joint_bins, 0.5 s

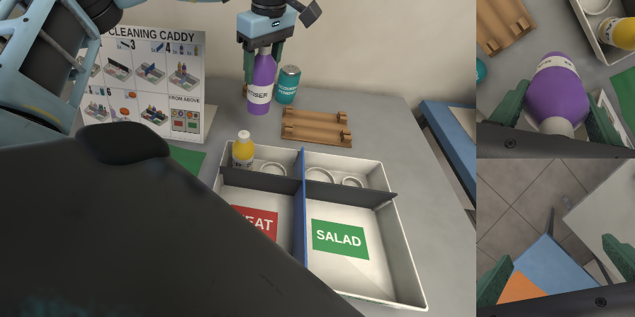R joints 19 116 24 108 -62 93 -153, 408 -433 1086, 0 0 -100, 0 100 0, 110. L joints 139 47 -97 93 104 -98 122, 534 276 1038, 0 1 -100, -97 26 0, 63. Torso joints 385. Base. Head 40 54. Camera 178 46 1278, 44 38 -81, 65 -76 0

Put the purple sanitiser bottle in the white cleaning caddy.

128 128 128 128 128 128 128 255 137 108 136 171 147 134 192 123 128 128 128 128 128 128
